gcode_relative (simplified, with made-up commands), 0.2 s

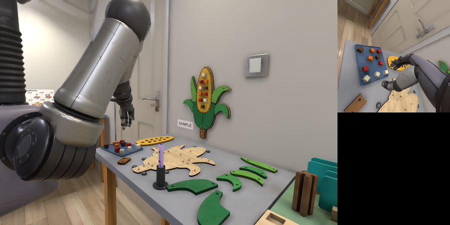R 442 58 131, 0 0 -100, 88 47 0, 43, tips 13 12 104, 20 68 105, 5 68 105, -8 34 56. Base. Camera -74 -477 286, 84 52 -13, 53 -85 2

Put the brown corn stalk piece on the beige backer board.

G91 G1 X-8.3 Y-7.6 Z-8.5 A0.0 B0.0 C14.5 S46.5
